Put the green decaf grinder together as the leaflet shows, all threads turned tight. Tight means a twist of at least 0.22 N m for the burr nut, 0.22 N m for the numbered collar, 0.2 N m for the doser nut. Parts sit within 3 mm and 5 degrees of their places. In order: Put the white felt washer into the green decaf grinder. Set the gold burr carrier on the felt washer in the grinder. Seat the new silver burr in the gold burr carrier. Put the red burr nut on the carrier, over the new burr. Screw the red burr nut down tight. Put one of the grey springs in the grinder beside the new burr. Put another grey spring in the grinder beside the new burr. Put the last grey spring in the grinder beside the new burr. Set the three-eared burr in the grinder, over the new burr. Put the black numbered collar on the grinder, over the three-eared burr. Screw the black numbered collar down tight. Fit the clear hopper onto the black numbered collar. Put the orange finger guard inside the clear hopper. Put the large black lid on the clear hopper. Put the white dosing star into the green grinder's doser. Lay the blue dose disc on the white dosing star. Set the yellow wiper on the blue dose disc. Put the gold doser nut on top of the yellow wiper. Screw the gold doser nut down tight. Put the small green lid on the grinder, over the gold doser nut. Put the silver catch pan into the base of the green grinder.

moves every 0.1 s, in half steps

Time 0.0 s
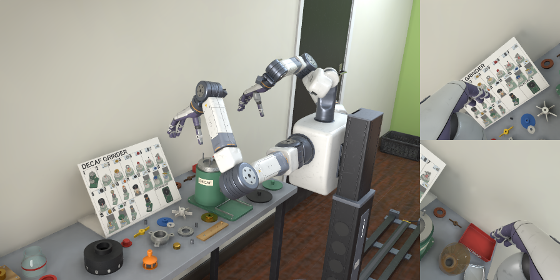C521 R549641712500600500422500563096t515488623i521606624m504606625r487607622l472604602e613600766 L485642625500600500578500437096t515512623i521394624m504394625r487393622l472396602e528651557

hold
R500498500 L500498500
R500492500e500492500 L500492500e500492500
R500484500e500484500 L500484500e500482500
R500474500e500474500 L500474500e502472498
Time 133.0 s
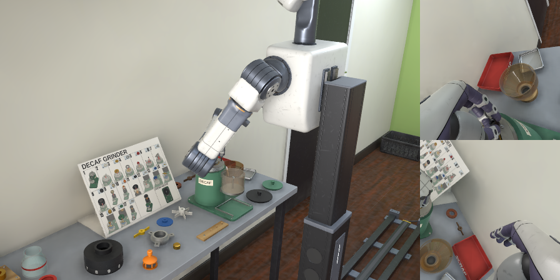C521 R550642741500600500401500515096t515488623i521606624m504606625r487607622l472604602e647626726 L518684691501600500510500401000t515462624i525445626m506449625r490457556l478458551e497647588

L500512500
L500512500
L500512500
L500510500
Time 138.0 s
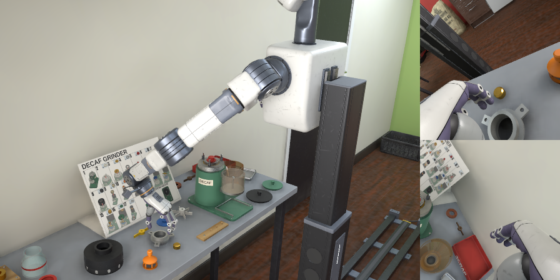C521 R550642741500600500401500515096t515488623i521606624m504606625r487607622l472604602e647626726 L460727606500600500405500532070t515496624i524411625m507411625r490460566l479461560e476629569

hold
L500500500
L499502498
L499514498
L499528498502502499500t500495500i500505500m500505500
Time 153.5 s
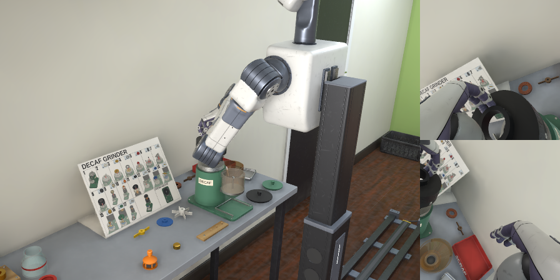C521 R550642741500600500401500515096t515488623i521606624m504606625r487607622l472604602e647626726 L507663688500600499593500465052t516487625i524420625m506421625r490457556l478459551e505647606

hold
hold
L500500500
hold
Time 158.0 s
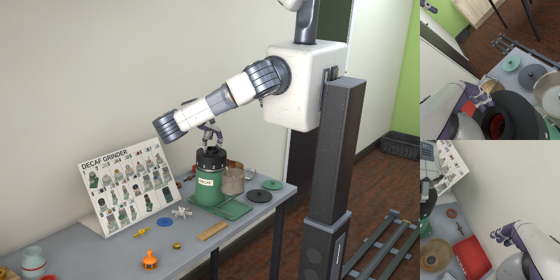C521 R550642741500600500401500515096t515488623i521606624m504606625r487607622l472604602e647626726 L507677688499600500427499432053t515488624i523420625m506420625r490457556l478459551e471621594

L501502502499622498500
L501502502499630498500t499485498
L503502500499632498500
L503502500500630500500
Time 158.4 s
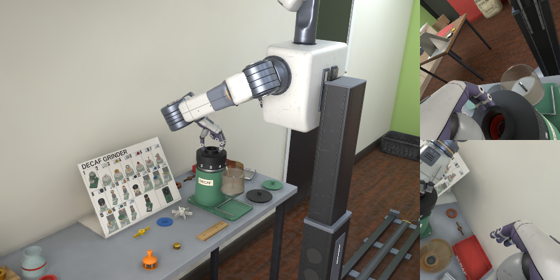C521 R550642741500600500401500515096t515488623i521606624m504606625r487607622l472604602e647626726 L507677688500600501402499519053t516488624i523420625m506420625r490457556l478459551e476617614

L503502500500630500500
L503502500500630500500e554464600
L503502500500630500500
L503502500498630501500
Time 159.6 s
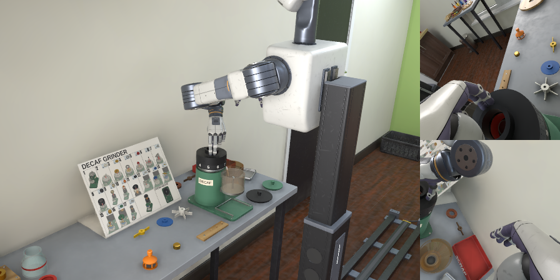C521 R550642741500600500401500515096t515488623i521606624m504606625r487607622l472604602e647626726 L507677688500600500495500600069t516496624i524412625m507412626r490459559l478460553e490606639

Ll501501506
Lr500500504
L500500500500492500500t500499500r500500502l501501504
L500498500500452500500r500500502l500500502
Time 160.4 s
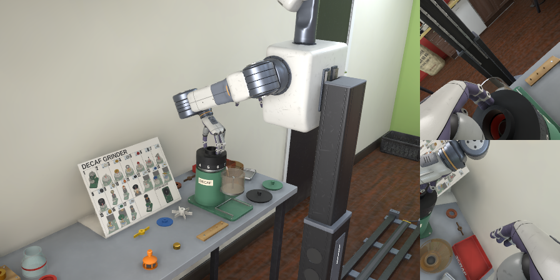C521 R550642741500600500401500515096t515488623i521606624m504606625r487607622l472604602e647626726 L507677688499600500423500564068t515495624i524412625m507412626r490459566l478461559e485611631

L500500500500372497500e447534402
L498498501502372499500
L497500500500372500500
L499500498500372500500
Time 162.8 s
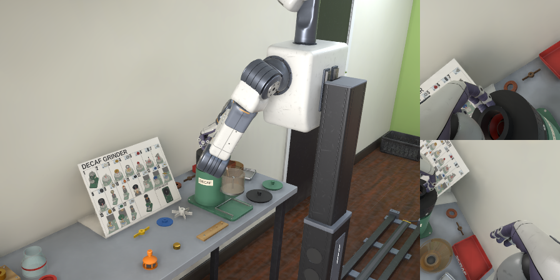C521 R550642741500600500401500515096t515488623i521606624m504606625r487607622l472604602e647626726 L507677688499600499578500437054t515488625i523419626m506419625r490459563l479461557e508652596

L499500498502626499500l501500498e392452425
L500500500502630499500m501507499r500500497l500500498
L501498502502630499500r500500497l500500498
L501498502502626499500
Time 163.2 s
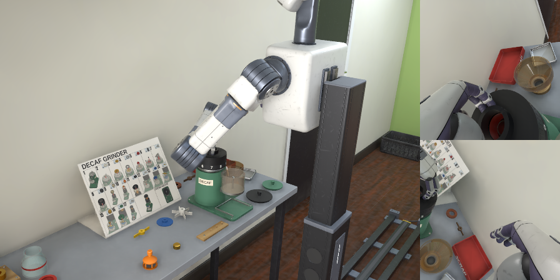C521 R550642741500600500401500515096t515488623i521606624m504606625r487607622l472604602e647626726 L507677688499600499514499401053t515488624i524420625m506419625r490460560l479461554e488641585

L501498502500618497500r500499497l500499498
L501498502500612497500
L501498502500612497500
L501498502500612497500r499499499l500499499
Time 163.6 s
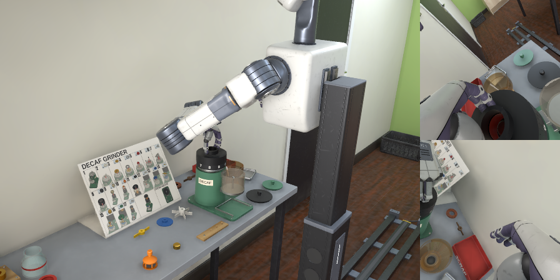C521 R550642741500600500401500515096t515488623i521606624m504606625r487607622l472604602e647626726 L507677688499600500434499425053t515488624i524420625m506419625r490459557l479460552e476628590

L501498502500618497500
L503498500502626499500
L503498500502630499500r500499499l500499499
L503498500500630500500
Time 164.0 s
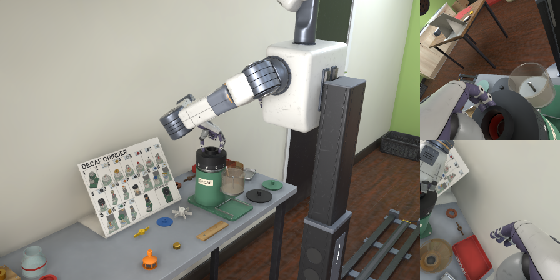C521 R550642741500600500401500515096t515488623i521606624m504606625r487607622l472604602e647626726 L507678688500600501401500487053t515488624i524420625m506419625r490458556l478459552e476622608

L503498500500630500500
L503498500498630501500
L504498499498628501500e546452599
L504498499498628501500e542444587
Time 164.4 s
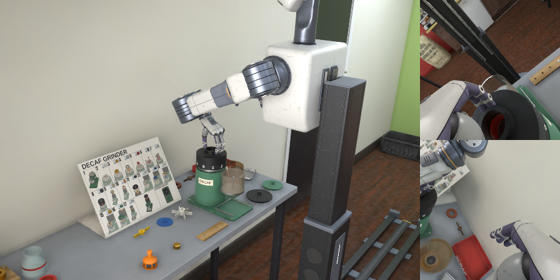C521 R550642741500600500401500515096t515488623i521606624m504606625r487607622l472604602e647626726 L507678688501600501433500574053t516488624i524420625m507420625r490457556l478458551e484614629

L503498500500630500500
L503498500498622501500
L503498500500582503500t498486499m500506499
L503498500500538503500
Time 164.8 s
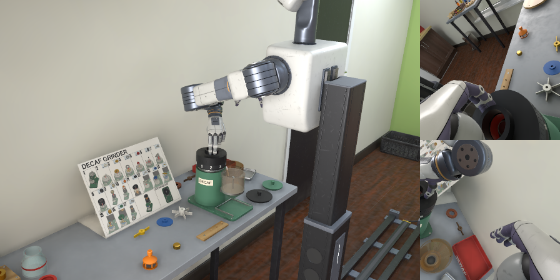C521 R550642741500600500401500515096t515488623i521606624m504606625r487607622l472604602e647626726 L507677688501600500491500600053t516488624i525420625m507420625r490457556l478458551e490608639

hold
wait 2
L503498500t499493500i499503500m500503500
Lt501500500i501500500m500501500
Lt500502500i500498500m500498500
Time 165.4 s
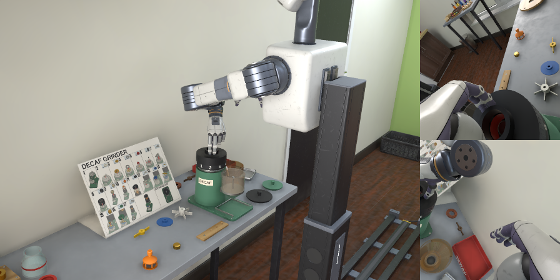C521 R550642741500600500401500515096t515488623i521606624m504606625r487607622l472604602e647626726 L507677688500600500495500600055t517489625i525419625m507419626r490457556l478458551e490607639

Lt500504500i500496500m500496500
Lt499507500i499493500m500492500r500501502l500501501
Lt499505500m500494500r500503503l500500503
Lr500502506l500501503
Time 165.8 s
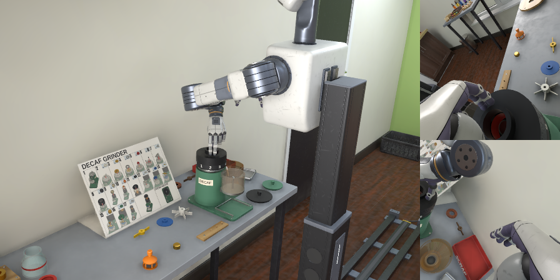C521 R550642741500600500401500515096t515488623i521606624m504606625r487607622l472604602e647626726 L508677688500600500495500600068t516495625i524412625m507412626r490459558l478459552e490607639

Lt499500500r500501504l501502506
Lr500500503
Lr500500502l500500503
L500500500500474500500r500500502l500500502
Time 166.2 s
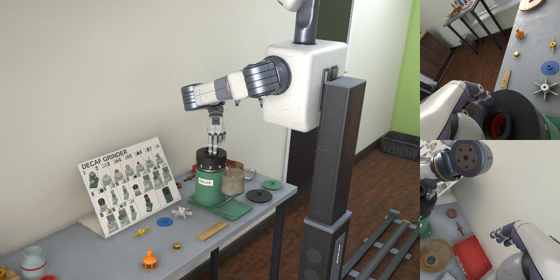C521 R550642741500600500401500515096t515488623i521606624m504606625r487607622l472604602e647626726 L507677688500600500495500600069t515495625i524411625m507411626r490460563l478460558e490607639

L500500500500428500500r500500502e485512481
L498500501500390500500r500500502
L497500500500376500500r500500502
L497500500499372498500r500500502l501500501e452532423
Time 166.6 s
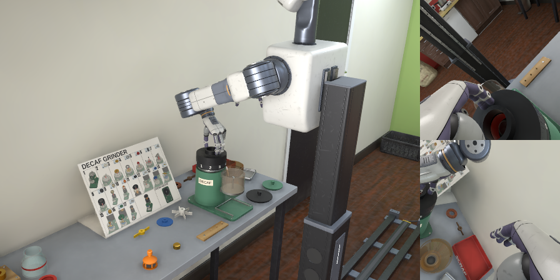C521 R550642741500600500401500515096t515488623i521606624m504606625r487607622l472604602e647626726 L507677688499600500431500572069t515495625i524411625m507411626r490460565l478461559e486611633

L497500500502370499500
L498500501502370499500
L500500500502372499500e453534384
L499500498500374500500
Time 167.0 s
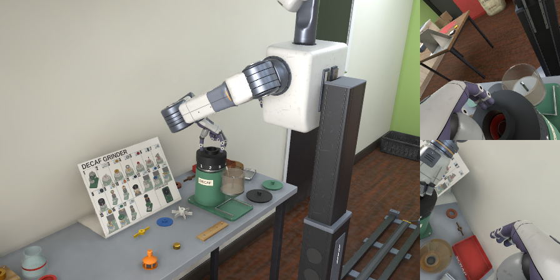C521 R550642741500600500401500515096t515488623i521606624m504606625r487607622l472604602e647626726 L507677688499600500400499505069t515495625i524411625m507411626r490460566l479461560e476618614

L499500498500372500500
L499500498502376499500
L502498499502382499500e508548404
L503498500503386500500e533566420
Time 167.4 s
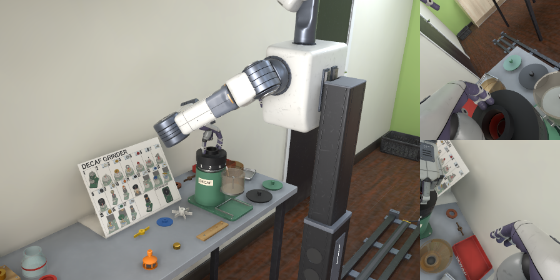C521 R550642741500600500401500515096t515488623i521606624m504606625r487607622l472604602e647626726 L507677688500600499436499423069t515495625i524411625m507411626r490460566l479461560e473623594

L503500500501388502500
L500500500501388502500e553566458
L500500500501384502500
L502500499501376502500
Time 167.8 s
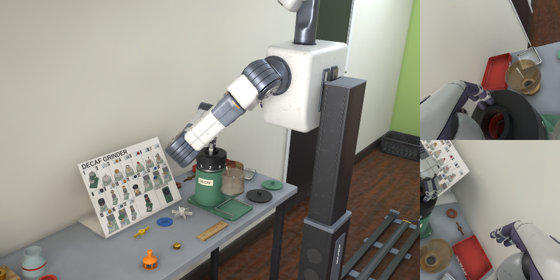C521 R550642741500600500401500515096t515488623i521606624m504606625r487607622l472604602e647626726 L507677688501600499507499400069t515495625i524411625m507411626r490460566l479461560e483637585

L500500500500372503500
L501500502500372503500t500496500i500505500m500505500
L501500502500372503500
L503498500500374503500i500505500m500505500e606538581
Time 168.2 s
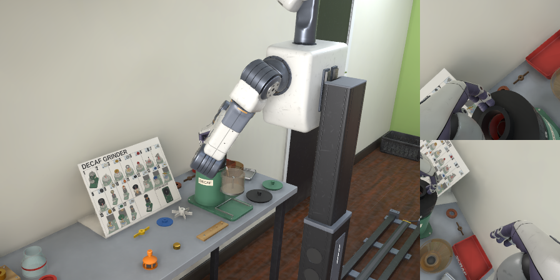C521 R550642741500600500401500515096t515488623i521606624m504606625r487607622l472604602e647626726 L507677688501600500580499440061t515492625i524416625m507416626r490460566l479461560e503650592

L503498498497414502500t500497500i500505500m500505500
L503498500497460502500t500497500i500505500m500506500
Lt500496500i500505500m500506499
Lt500496500i499500500m500501499
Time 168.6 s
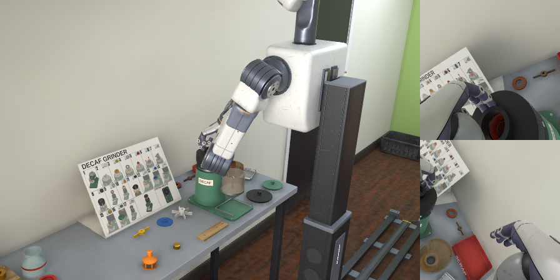C521 R550642741500600500401500515096t515488623i521606624m504606625r487607622l472604602e647626726 L507677688500600500593500464055t515490625i524420625m507419626r490460566l479461560e512652600

Lt500498500i499501500m500502499
Lt500493500i499503500m499505499r500500498l500500498
Lt500488499i499507500m499508499r500500497
L500500497500506500500t500488499l501500497
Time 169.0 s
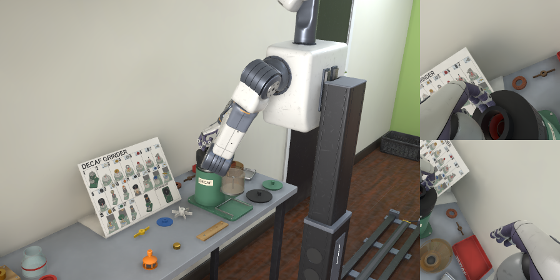C521 R550642741500600500401500515096t515488623i521606624m504606625r487607622l472604602e647626726 L507677688500600499593500464054t515488625i524419626m506419625r490460564l479461558e512652601

L499500498500544500500t500488498i500508499m500509498r500500497
L499500498500588500500t500488499r500500497l501500497
L500500500502620499500r500500497e398462423
L500500500502628499500m500507499r500500497l500500498
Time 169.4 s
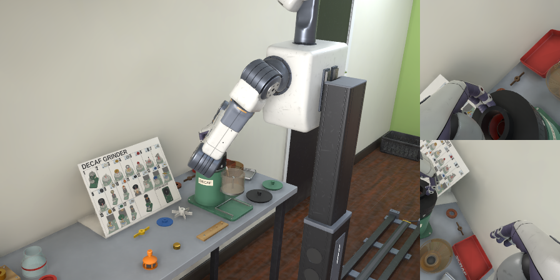C521 R550642741500600500401500515096t515488623i521606624m504606625r487607622l472604602e647626726 L507677688500600499558500419053t516489624i524420625m506420625r490460561l479460555e501649591

L500500500502630499500t499487499r500500497l500500498
L502500499502630499500
L502498499502622499500r500499498l500499498
L500498500500616497500
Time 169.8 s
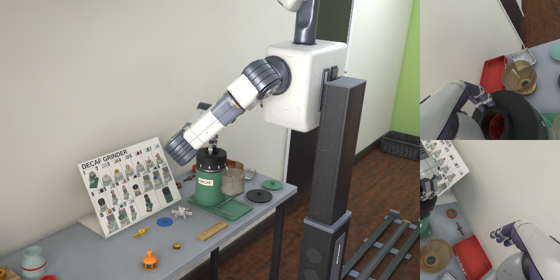C521 R550642741500600500401500515096t515488623i521606624m504606625r487607622l472604602e647626726 L507678688499600499488499401053t515488624i524420625m506420625r490460558l479460553e482636585

L498498501500614497500
L498498501500612497500r499499499l500499499
L501498502502614499500
L501498502502620499500
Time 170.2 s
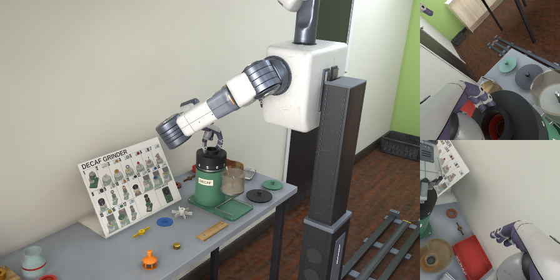C521 R550642741500600500401500515096t515488623i521606624m504606625r487607622l472604602e647626726 L507678688499600500424499435053t515488625i524420625m506420625r490459557l478459552e474625594

L501498502500628497500r500498499l500499499
L501498502500628497500
L501498502500628500500
L504498502500628500500
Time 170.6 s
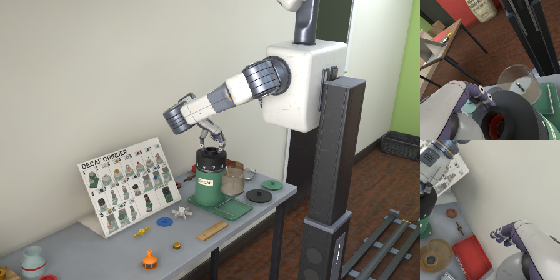C521 R550642741500600500401500515096t515488623i521606624m504606625r487607622l472604602e647626726 L507678688500600501403500525053t515488625i524420625m506420626r490457556l478458551e478619615

L504498502500630500500
L504498502500630500500e547450601
L503498500498628501500e540444586
L503498500498630501500t497487499
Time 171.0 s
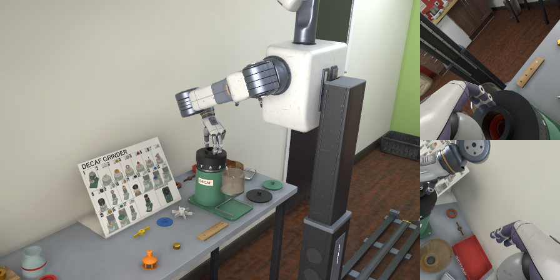C521 R549642741500600500401500515096t515488623i521606624m504606625r487607622l472604602e647626726 L507678687501600501446500584053t516489625i524420625m506420626r490457556l478458551e487611634

L503498500498612501500
L503498500498568501500
hold
hold
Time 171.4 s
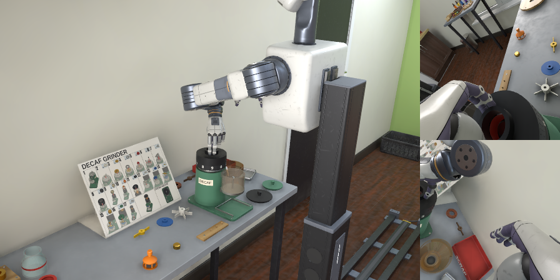C521 R550642741500600500401500515096t515488623i521606624m504606625r487607622l472604602e647626726 L507678687501600500494500600053t516489625i524421625m506420626r490457556l478458551e490607639

hold
Lt498489499i499505500m500506499
Lt499495500i500502500m500502500
Lt500501500i500499500m500499500
Lt500503500i500497500m500497500
Lt500505500i500495500m500495500
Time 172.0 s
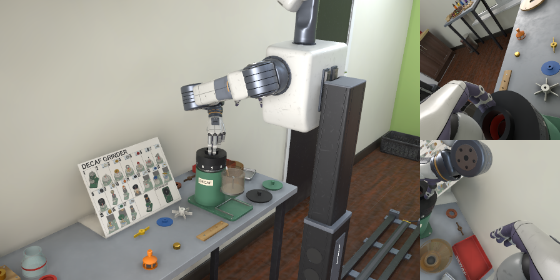C521 R550642741500600500401500515096t515488623i521606624m504606625r487607622l472604602e647626726 L507677687500600500495501600056t516490625i525419626m507419626r490457556l478458551e490607639

Lt499507500i500492500m500492500r500500503l501502502
Lt499503500i499494500m500494500r500501504l500501503
Lr500503505l501502506
Lr500502505l500501504
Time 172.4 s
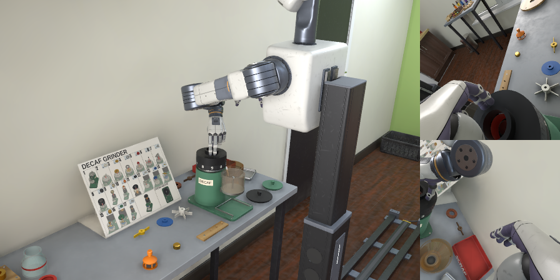C521 R550642741500600500401500515096t515488623i521606624m504606625r487607622l472604602e647626726 L507677687500600500494500600069t515496625i524412626m507411626r490459560l478459554e490607639

Lr500500504
L500500500500498500500r500499503l500500502
L501500502500462500500r500500502
L501500502500416500500r500500502
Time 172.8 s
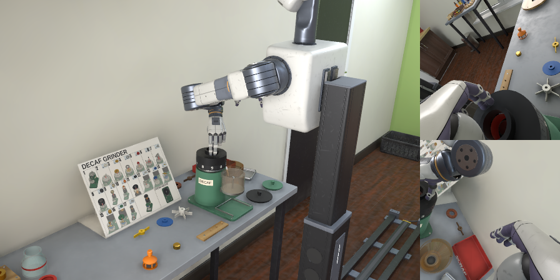C521 R550642741500600500401500515096t515488623i521606624m504606625r487607622l472604602e647626726 L508677688500600500488500599069t515495625i524411626m507411626r490459564l478460558e490608639

L498502501500382500500l500500501e467518455
L497502500500374500500r500501501e451514439
L496498501500372500500r500501501
L497498500502372499500
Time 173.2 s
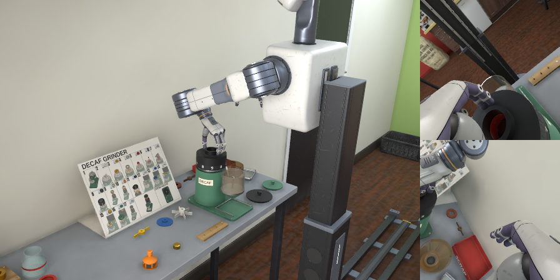C521 R550642741500600500401500515096t515488623i521606624m504606625r487607622l472604602e647626726 L507678688499600500420500559069t515495625i524411626m507411626r490460566l478460559e482611628

L500498500502372499500l501501501
L500500500500372500500
L500500500500372500500
L499500498502370499500
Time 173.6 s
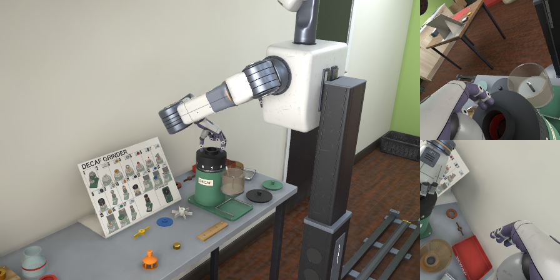C521 R550642741500600500401500515096t515488623i521606624m504606625r487607622l472604602e647626726 L507678688499600499402499478069t515495625i524411626m507411626r490460566l479461560e474619607

L499498498503374500500
L502498499503380500500e516558405
L503498500503386500500e546580423
L502502499502388499500
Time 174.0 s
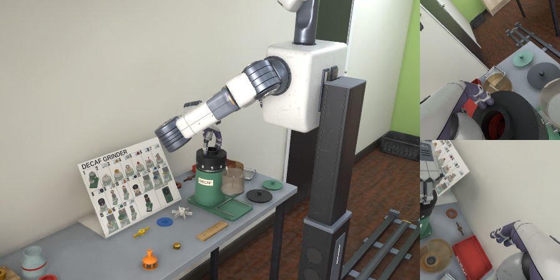C521 R550642741500600500401500515096t515488623i521606624m504606625r487607622l472604602e647627726 L507678688500600499449499414069t515495625i524411626m507411626r490460566l479461560e476628589

L500498500501384502500
L501500502500380503500e578576489
L501498502500374503500
L500500500500372503500
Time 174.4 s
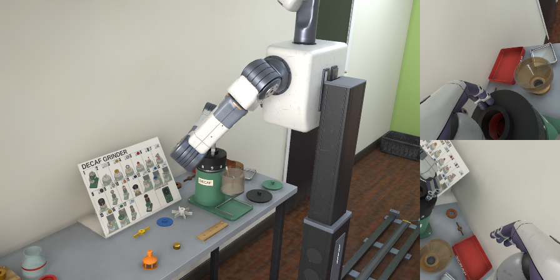C521 R550642741500600500401500515096t515488623i521606624m504606625r487607622l472604602e647626726 L507678688501600499525499403069t515495625i524411626m507411626r490460566l479461560e490642585

L503498500500370503500t500496500i500504500m500505500
L503498500500372503500e610548576
L503498500500390503500i500504500m500505500
L502498499498434504500t500497500i500504500m500505500
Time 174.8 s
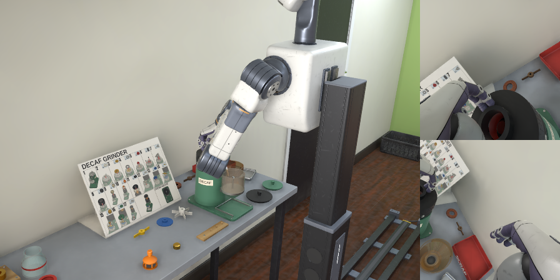C521 R550642741500600500401500515096t515488623i521606624m504606625r487607622l472604602e647626726 L507678688501600500584499447062t515492625i524415626m507415626r490460566l479461560e510652597

Lt500497500i500504500m500506500
L499498498498496501500t500497500i500504500m500506500
Lt500496500i500505500m500500499
Lt500498500i500501500m500502499
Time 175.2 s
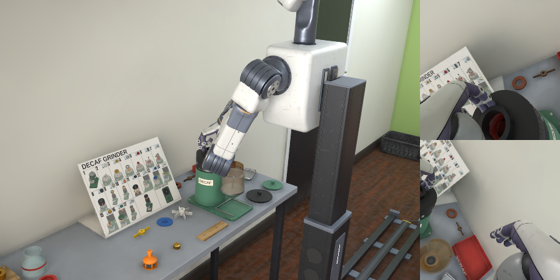C521 R550642741500600500401500515096t515488623i521606624m504606625r487607622l472604602e647626726 L507677687500600500593500464056t515490625i524419626m507419626r490460566l479461560e513653600

Lt500493500i500502500m499505499r500499498l500500499
Lt500488499i499505500m499508499r500500497l500500497
L500500500500518500500t500487498i499506499r500500497l501500497
L500500500500562500500t500487498i499507499m500509498r500500497
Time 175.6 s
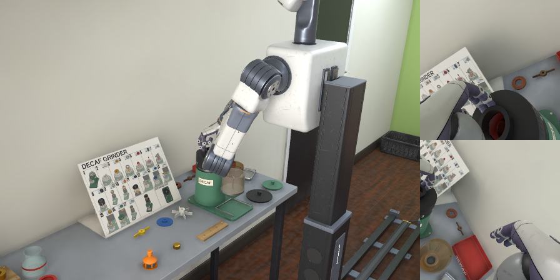C521 R550642741500600500401500515096t515488623i521606624m504606625r487607622l472604602e647626726 L507677688500600500592500461054t515488625i523419626m506420626r490460564l479461557e512653599

L500500500500604500500r500500497l501499497e409472432
L500500500500624500500t500487499r500500497
L500498500502628499500r500500497l500500498
L501498502502628499500r500500497l500500498
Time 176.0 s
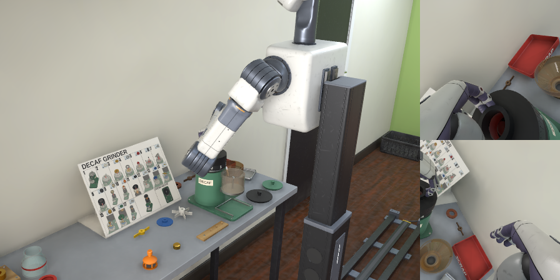C521 R549642741500600500401500515096t515488623i521606624m504606625r487607622l472604602e647626726 L507678688499600499541499409054t516488624i523419625m506420625r490460560l479460554e494646587

L503498500502626499500
L503498500500620497500
L501498502500614497500t499487499r500499498l500499498
L501498502500612497500
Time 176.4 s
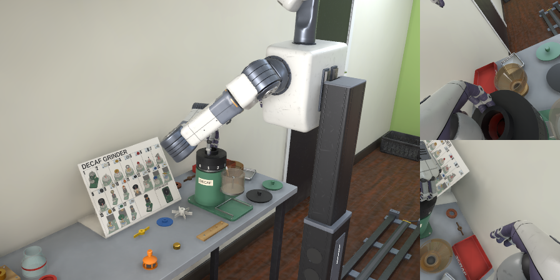C521 R550642741500600500401500515096t515488623i521606624m504606625r487607622l472604602e647626726 L507678688499600499462499407054t515489624i523420625m506420625r490460558l479460552e478631587

L501498502500612497500
L501498502500616497500r499499499l500499499
L503498500502622499500
L503498500502628499500
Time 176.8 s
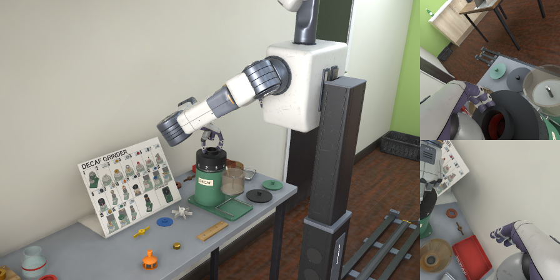C521 R550642741500600500401500515096t515488623i521606624m504606625r487607622l472604602e647626726 L507678688499600500408499460054t515489624i523420625m506420625r490459556l478459551e475624601

L503498500502630499500r500498499
L503498500500630500500
L503498500500628500500
L503498500500630500500
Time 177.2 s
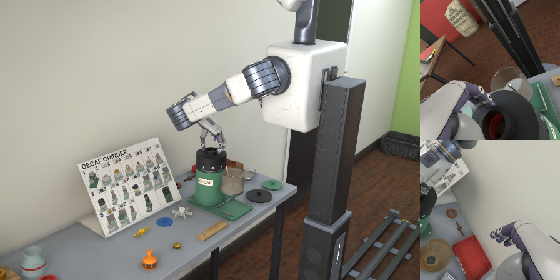C521 R550642741500600500401500515096t515488623i521606624m504606625r487607622l472604602e647626726 L507678688500600501410500544054t515489624i523420625m506420625r490457556l478458551e482617623

L503498500500628500500e543446592
L503498500498628501500
L502498499500628503500t498488499i500505500m500506499
L502498499498596501500t499495500i500503500m500503500
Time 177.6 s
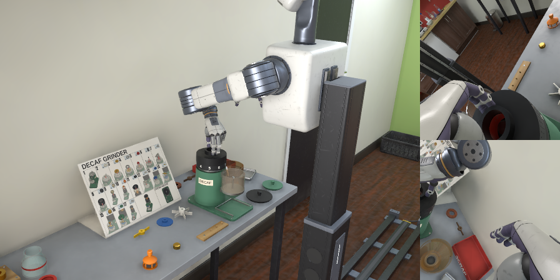C521 R550642741500600500401500515096t515488623i521606624m504606625r487607622l472604602e647626726 L507678688501600500463500593054t516489624i523420625m506420625r490457556l478458550e489609637

L502498499500550500500t500501500i500499500m500499500
Lt500503500i500498500m500498500
L500500500t500505500i500496500m500496500
Lt500507500i500493500m500492500r500501502l500500502
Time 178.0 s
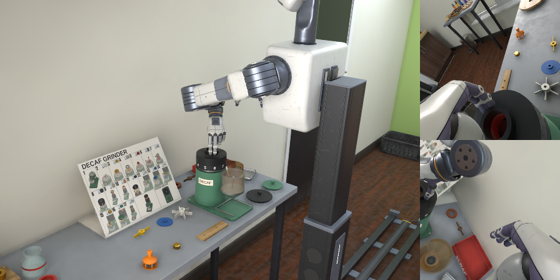C521 R550642741500600500401500515096t515488623i521606624m504606625r487607622l472604602e647626726 L507678687501600500495500600059t516492625i524417626m506418626r490457556l478458550e490608639

Lt499504500r500502506l500501503
Lt499501500i500497500r500501505l501502506
Lr500501503l500501503
Lr500502504
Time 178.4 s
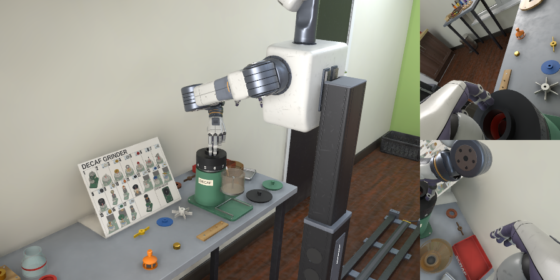C521 R550642741500600500401500515096t515488623i521606624m504606625r487607622l472604602e647626726 L507678688501600500495500600069t515495625i524412626m506411626r490459561l478460555e490608639

L500500500500498500500l500500502
L500500500500466500500r500501503
L500500500500420500500r500500502
L497500500500384500500l500500502e466514461
